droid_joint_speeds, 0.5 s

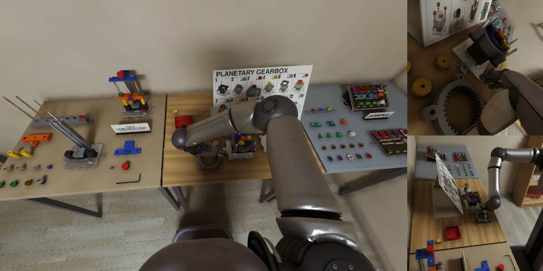R joints 95 9 53 94 86 90 -5, 433 -51 38, 4 0 -100, 0 -100 0, 81, tips 13 -22 97, 18 100 97, 3 101 98, -11 101 95. Torso joints 808. Base. Camera 122 -6 668, 55 -4 -83, -7 -100 0

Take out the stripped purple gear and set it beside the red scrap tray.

[0.20, 0.08, 0.11, 0.11, 0.17, 0.14, -0.09, 0.00, 0.000, 0.000, 0.000, 0.000, 0.000, 0.000, 0.000, 0.000, 0.000, 0.000, 0.000, 0.000, 0.000, 0.000, 0.000, 0.000]
